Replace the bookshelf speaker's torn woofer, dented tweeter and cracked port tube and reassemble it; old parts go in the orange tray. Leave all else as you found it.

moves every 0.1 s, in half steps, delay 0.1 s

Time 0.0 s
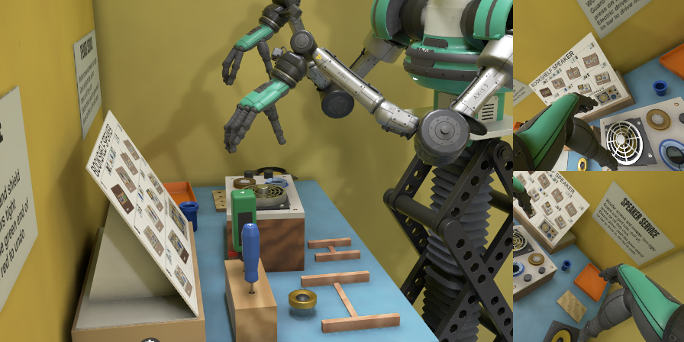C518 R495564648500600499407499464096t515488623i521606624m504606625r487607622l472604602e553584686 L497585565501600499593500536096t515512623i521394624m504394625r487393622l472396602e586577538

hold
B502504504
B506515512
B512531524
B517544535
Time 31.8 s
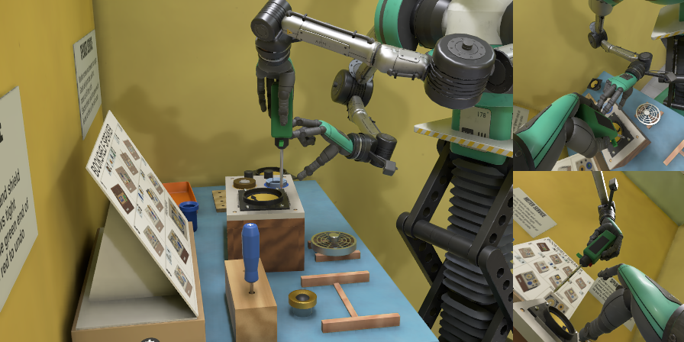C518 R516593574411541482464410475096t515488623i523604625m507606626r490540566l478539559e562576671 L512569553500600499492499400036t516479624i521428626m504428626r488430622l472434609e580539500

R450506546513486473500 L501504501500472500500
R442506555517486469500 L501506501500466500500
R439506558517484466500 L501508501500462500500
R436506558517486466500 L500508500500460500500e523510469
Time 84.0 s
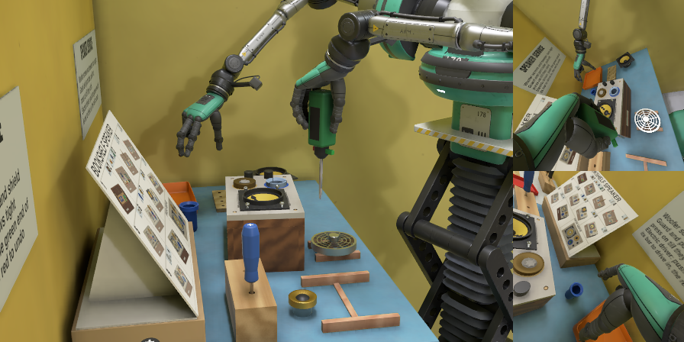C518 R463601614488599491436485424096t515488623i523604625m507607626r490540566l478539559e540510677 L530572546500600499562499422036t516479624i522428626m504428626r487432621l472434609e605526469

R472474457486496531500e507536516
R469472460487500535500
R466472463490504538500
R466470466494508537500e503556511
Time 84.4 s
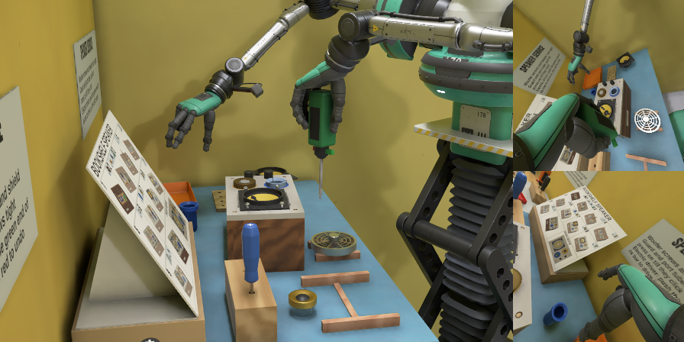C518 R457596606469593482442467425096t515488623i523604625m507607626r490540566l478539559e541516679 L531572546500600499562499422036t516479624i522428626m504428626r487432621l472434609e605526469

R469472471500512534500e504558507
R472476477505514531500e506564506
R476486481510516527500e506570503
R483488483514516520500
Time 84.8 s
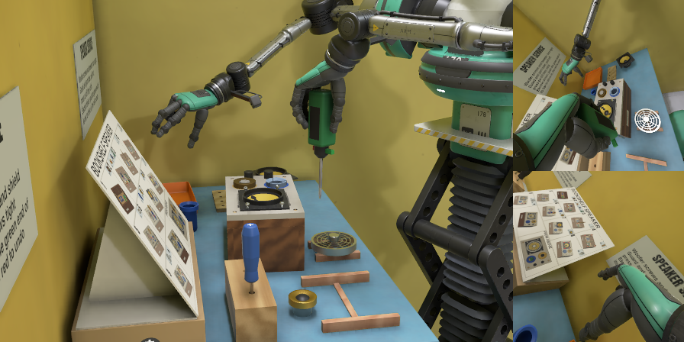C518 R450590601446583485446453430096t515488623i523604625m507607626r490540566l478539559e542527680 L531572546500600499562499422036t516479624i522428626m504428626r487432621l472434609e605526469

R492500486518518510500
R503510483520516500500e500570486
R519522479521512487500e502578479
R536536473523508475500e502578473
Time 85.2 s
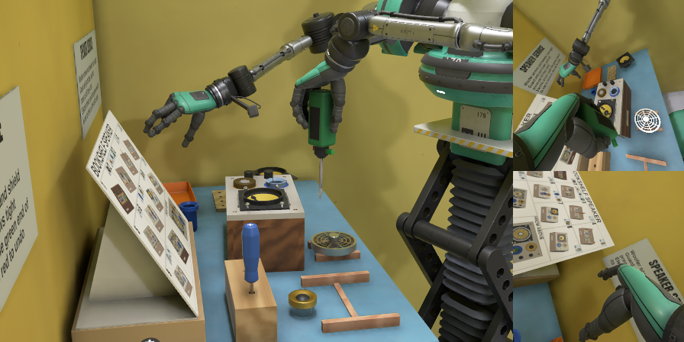C518 R447590598440580503440458432096t515488623i523604625m507607626r490540566l478539559e542545678 L530571546500600499562499422036t516479624i522428626m504428626r487432621l472434609e605526469

R555542462520498463500e500576466
R575546448517486455500e499574462
R592538437516474451500e499568456
R604526429513462451500e499562453
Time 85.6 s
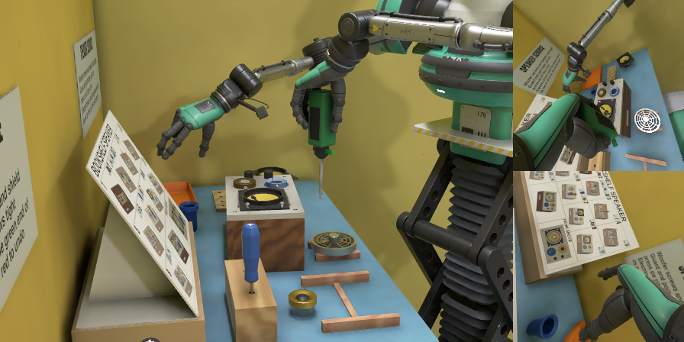C518 R458598592460591513434481427096t515488623i523604625m507607626r490540566l478539559e542556672 L530572546500600499562499422036t516479624i522428626m504428626r487432621l472434609e605526469

R609510429506452455500e500556452
R608500433503446460500e500550455
R602488439499442467500e499542456
R592478446495444475500e500536458
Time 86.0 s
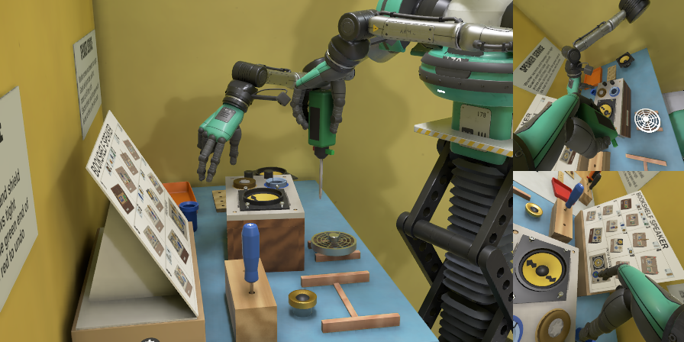C518 R480602577485598510459503409096t515488623i523604625m507607626r490540566l478539559e542568663 L531572546500600499562499422036t516479624i522428626m504428626r487432621l472434609e605526469

R580476455490448479500e500530463
R567476465492456483500e500522469
R553478476493466487500e500516475
R535482485493476493500e502510482
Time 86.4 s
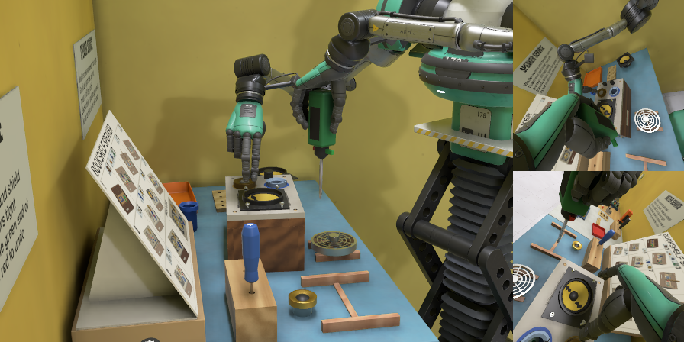C518 R498597567498600502495502400096t515488623i523604625m507607626r490540566l478539559e542574655 L530572546500600499562499422036t516479624i522428626m504428626r487432621l472434609e605526469

R520492492496486496500e501508490
R507498499499494499500
R500500500
hold
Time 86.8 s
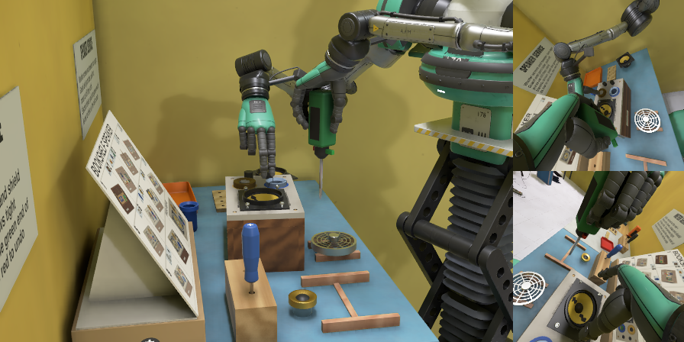C518 R503595565501600499508499400096t515488623i523604625m507607626r490540566l478539559e542576653 L531572546500600499562499422036t516479624i522428626m504428626r487432621l472434609e605526469

Lt501462486r501504499
hold
hold
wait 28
R500510503t500503501i500499500m500496499
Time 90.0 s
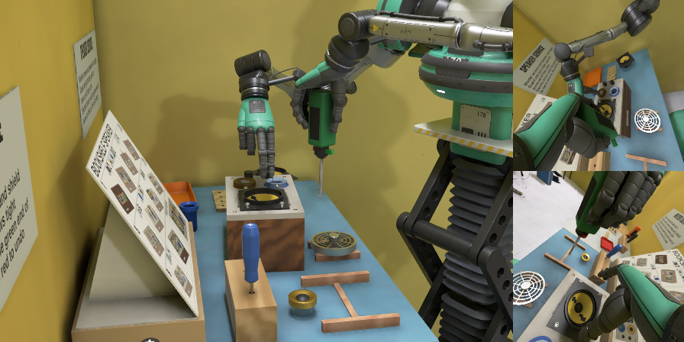C518 R503595565501600499507499400096t515488623i523604625m507607626r490540566l478539559e542576653 L530572546500600499562499422036t516479624i522428626m504428626r488431622l472434609e605526469

R497524503
R496542504m500497500
R494550506
R497544506499502501500
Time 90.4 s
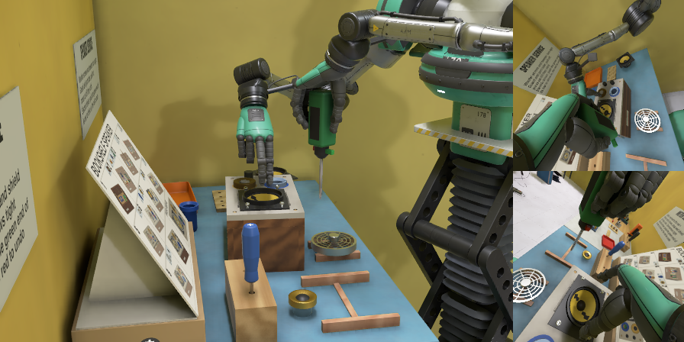C518 R502602566501600499507499400095t515491624i523599626m507603625r490540566l478539559e544577654 L530572546500600499562499422036t516479624i522428626m504428626r488431622l472434609e605526469

R499530504
R500514500
R500506500
hold
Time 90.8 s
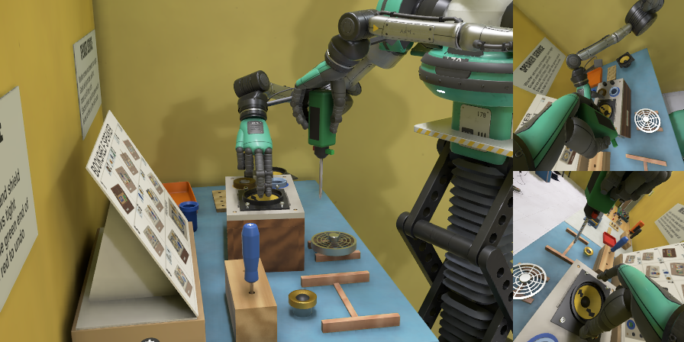C518 R501606566501600498506498400095t515491624i523599626m507602625r490540566l478539559e546578654 L530572546500600499562499422036t516479624i522428626m504428626r488431622l472434609e605526469

hold
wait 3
R500510500501498501500
R500520500
R501528499
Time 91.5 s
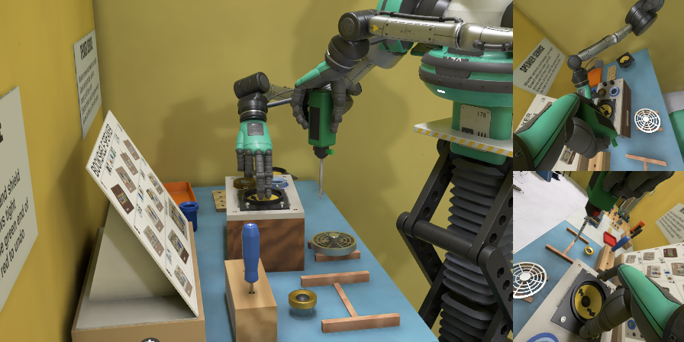C518 R501608566500600499507499400095t515491624i523599626m507602625r490540566l478539559e546578654 L530572546500600499562499422036t516479624i522428626m504428626r488431622l472434609e605526469

R500526500
R501516501
hold
R501502501
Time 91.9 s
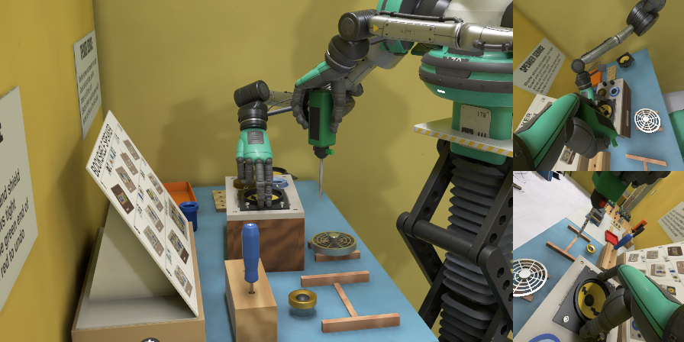C518 R501612566500600498507498400095t515491624i523599626m506602625r490540566l478539559e547579654 L531571546500600499562499422036t516479624i522428626m504428626r488431622l472434609e605526469

Ri501505498m500501500
Rt500505500i501506498m500497500
Rt500507500i501505498m500495500
Ri500504499
Rt500502501i500502500m500499501
Rt500518502i500494501m500491501r500500499l501500499
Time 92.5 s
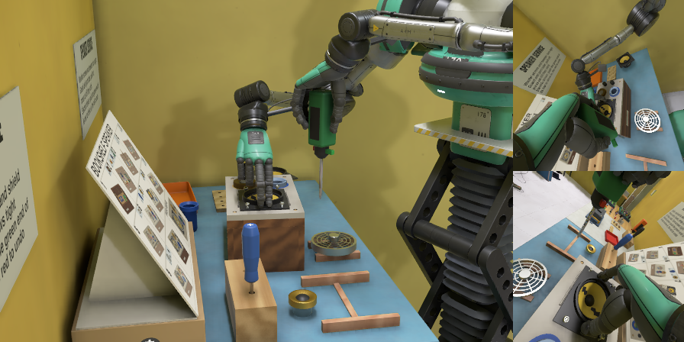C518 R501612566500600498507498400090t515496624i524602626m506601625r490540566l478539559e547579654 L531572546500600499562499422036t516479624i522428626m504428626r488431622l472434609e605526469

Rt501535500i499485503m500483500r500500497l501500497
Rt502547495i499479503m499477499
Rt502542496i499482503r500500497l501500497
Rt501539496r500500497l501501498
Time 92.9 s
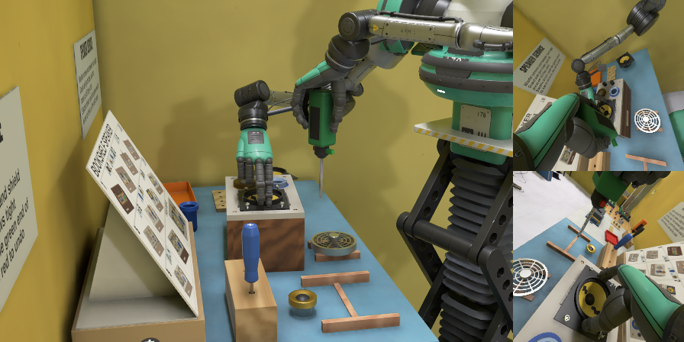C518 R501612566500600498507498400082t516501625i524598626m506598625r490540563l479539557e547579654 L531571546500600499562499422036t516479624i522428626m504428626r488431622l472434609e605526469

Rt501538496i499482502m500480499l501501498
Rt501540495i499481502r500500497l500500498
Rl500500498
R500498497t501539496i499484502r500501497l500500498
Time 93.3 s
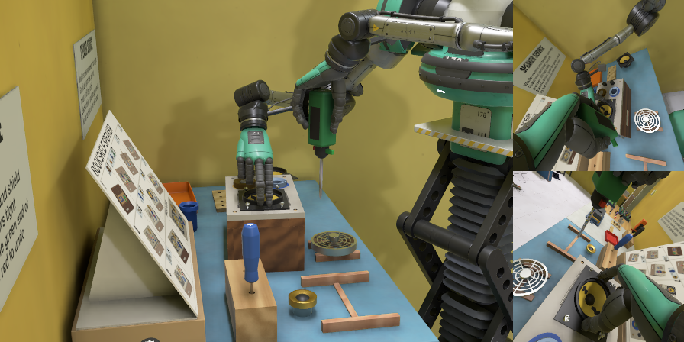C518 R501612566500600498507498400082t516500625i524598627m506597625r490540561l479540554e547579654 L531571546500600499562499422036t516479624i522428626m504428626r488431622l472434609e605526469

R500494497t500537496m500482499l500501498
R500488497t500536497i499485502r500501498
R500482497t500535497m501483499r500501498l500501499
R500478497i499486502l500501499
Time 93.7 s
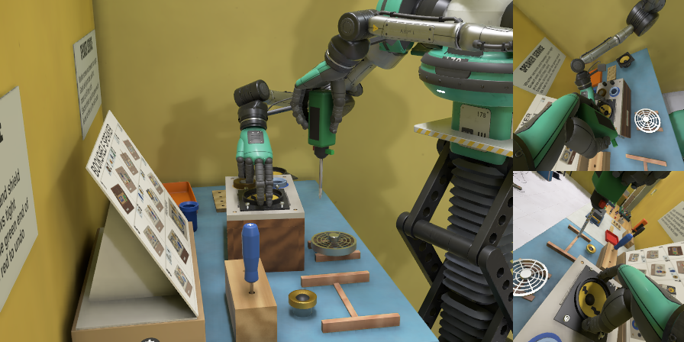C518 R501611566500600499507499400082t515500625i524598627m506598625r490541558l479541552e547579654 L530572546500600499562499422036t516479624i522428626m504428626r488431622l472434609e605526469

R501476499t501534497r499501499
hold
R500490500
Rt501533498r500502499
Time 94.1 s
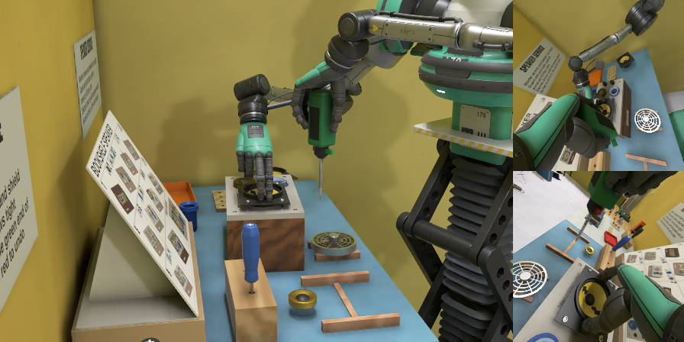C518 R501608566500600499507499400082t515501625i524598627m507598625r490542556l478541551e546578654 L530572546500600499562499422036t516479624i522428626m504428626r488431622l472434609e605526469

hold
hold
hold
hold
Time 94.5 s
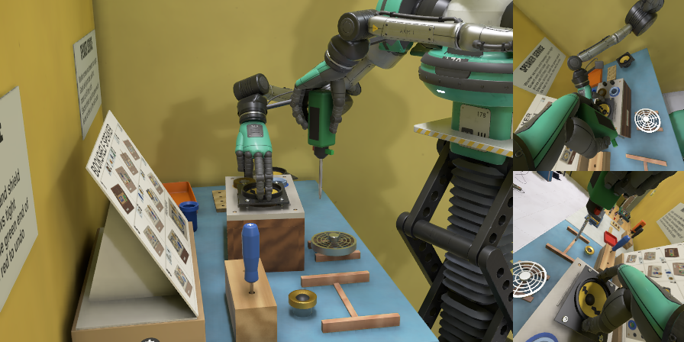C518 R501608566500600499507499400082t515500625i524598627m507598625r490543556l478542551e546578654 L530572546500600499562499422036t516479624i522428626m504428626r488431622l472434609e605526469

R503478500
R503456500
R500424500
R496410504500504500500
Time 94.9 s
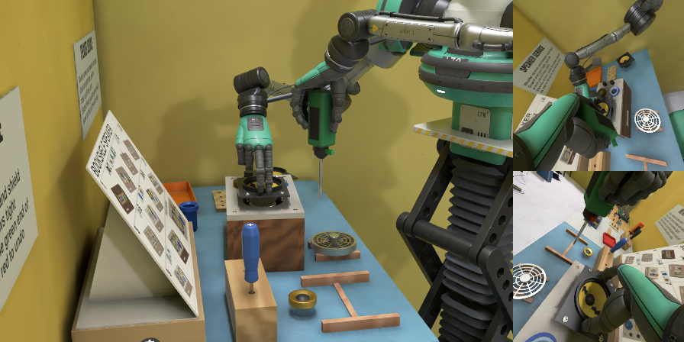C518 R501603566500600499507499400082t515500625i524598627m507598625r490543556l478542551e545577654 L530572546500600499562499422036t516479624i522428626m504428626r488431622l472434609e605526469

R481414521500514500500
R466434539499522499500
R450460558499532499500e505486528
R442484569500538500500e517492531
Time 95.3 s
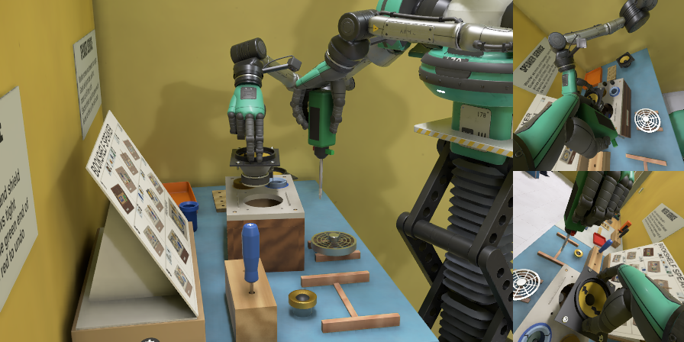C518 R496588571500600498497498400082t515500625i524598627m507598625r490543556l478542551e541573656 L530572546500600499562499422036t516479624i522428626m504428626r488431622l472434609e605526469

R439502575500540500500
R437510573500540500500t502533498i498487502m500483500
R437516573500542500500
R437518573500542500500
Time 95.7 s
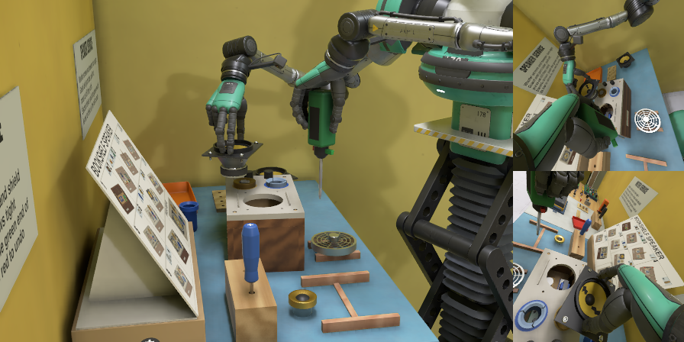C518 R484589586500600498468498405082t515501625i524598626m507598625r490543556l478542551e545571662 L530572546500600499562499422036t516479624i522428626m504428626r488431622l472434609e605526469

R437520573500540500500
R439522572500540500500
R437522573501542501500
R440522573501542501500
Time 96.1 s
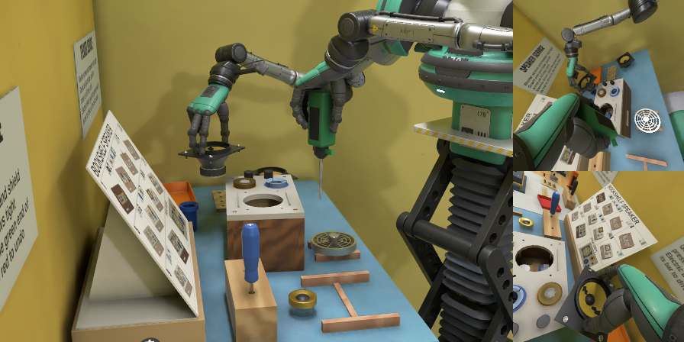C518 R471594601501600497442498418082t515501625i524598626m506598626r490543556l478542551e549571666 L530572546500600499562499422036t516479624i522428626m504428626r488431622l472434609e605526469

R439520572501540501500
R439522572500540500500
R437526573500540500500
R437532573500540503500
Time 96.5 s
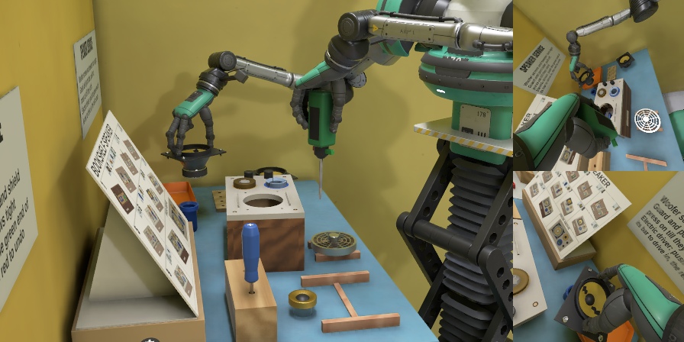C518 R458599617500600497421498439082t515501625i524598626m506598626r490543556l478542551e550572667 L530572546500600499562499422036t516479624i522428626m504428626r488431622l472434609e605526469

R439538572500540503500
R442546569500540503500
R449552559501536501500
R459556549501528501500
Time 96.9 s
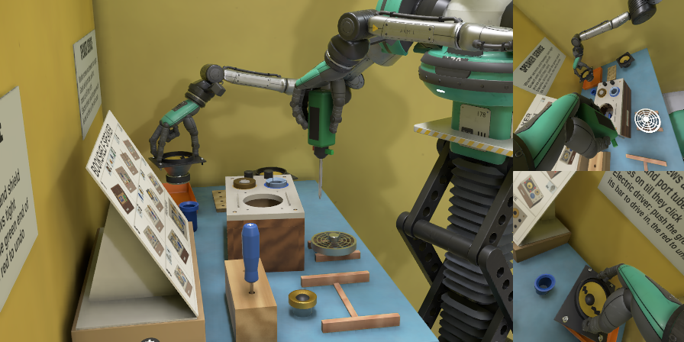C518 R445609632499600496407498463082t515501625i524598626m506598626r490543556l478542551e548572665 L530572546500600499562499422036t516479624i522428626m504428626r488431622l472434609e605526469

R470560535501520501500
R477562525501514501500
R487558513501510501500
R494552506
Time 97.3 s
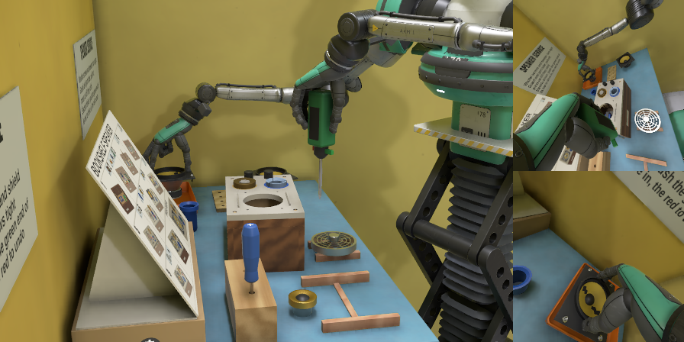C518 R439622639499600497403498477082t515501625i524598626m506598626r490543556l478542551e546574660 L530572546500600499562499422036t516479624i522428626m504428626r488431622l472434609e605526469

R500538500
R501522499
R501506499
hold
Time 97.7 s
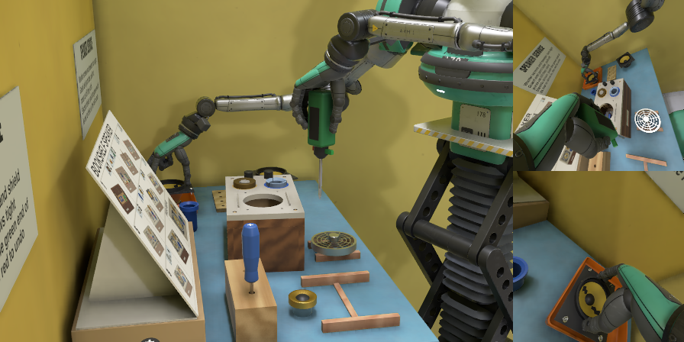C518 R439630639499600497402498478082t515501625i524598626m506598626r490543556l478542551e545576657 L530572546500600499562499422036t516479624i522428626m504428626r488431622l472434609e605526469

hold
R500498500t502525500i499490502m500487500
Rt501508501i499497501m500496500
R501496501t500499500i500501500m500501500
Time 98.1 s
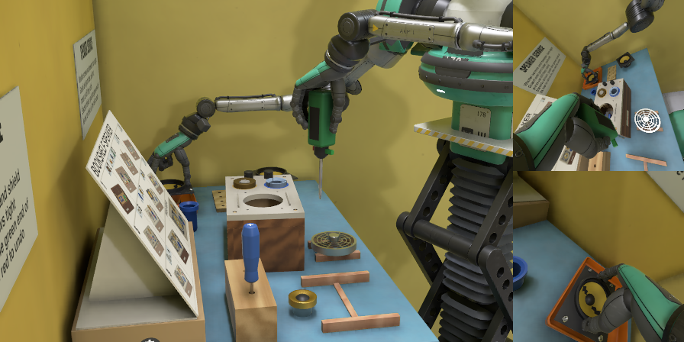C518 R438630639499600497402498478083t516500625i524599626m506598626r490543556l478542551e545576657 L530572546500600499562499422036t516479624i522428626m504428626r488431622l472434609e605526469

R503492500t499499500i500501500m500501500
R503480500t499498500i500501500m500502500 Lt502462486r499505499
R507470501500502500500t500498500i500502499m500502500
R530464513500506500500t500495500i500503499m500503500r500499501l500499501
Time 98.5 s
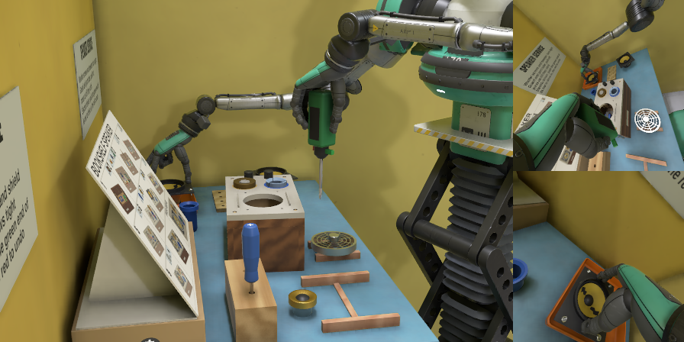C518 R439627639498600497402498478088t515497625i524600626m506601626r490543556l478542551e546575658 L530572546500600499562499422036t516479624i522428626m504428626r487432622l472434609e605526469

R556468526500512500500t500494499r500499502e555514541
R579476535500518500500r500498506l501498505
R590484537500522500500i500499500r500499504l501499504
R596490540501522499500i500499500r500497504
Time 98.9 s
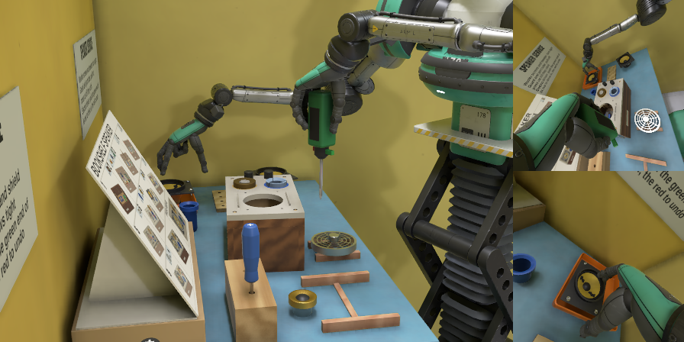C518 R453621646497600498401497490096t515492624i524603625m506603626r490541560l479539555e560578667 L530572546500600499562499422036t516479624i522428626m504428626r486432622l472434609e605526469

R599494543500522497500t500499500r500499505l500500502
R599496546500522497500i500501500
R599498546500524497500l500500502
R600500545500524497500r500500502
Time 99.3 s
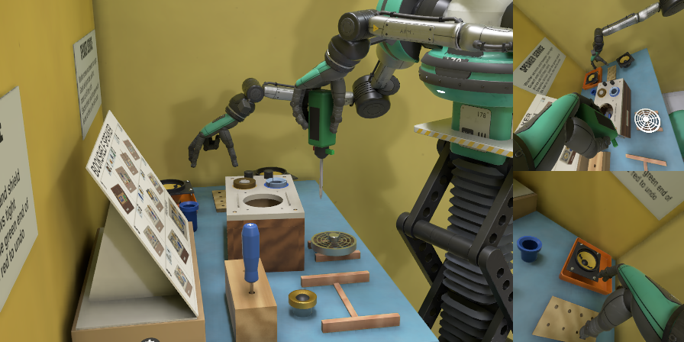C518 R470620653497600499400497503096t515491624i524603625m506603626r490540565l478539557e575581670 L530572546500600499562499422036t516479624i522428626m504428626r486432622l472434609e605526469

R600500545500522497500r500500501l500500502
R601504546501522499500
R600506545501524499500
R594512542500522497500l501500501
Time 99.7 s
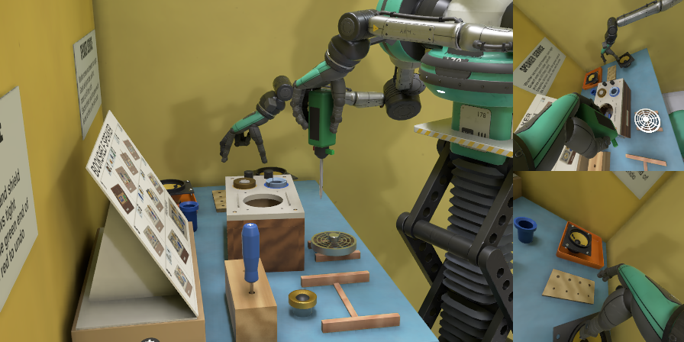C518 R491620663498600500402498519096t515491624i524603625m506603626r490540566l478539559e596582669 L530572546500600499562499422036t516479624i522428626m504428626r486432622l472434609e605526469

R585516537500520497500
R558522527500514497500
R531524514 Lm500514495r501505499
R511518506501502499500e511494500
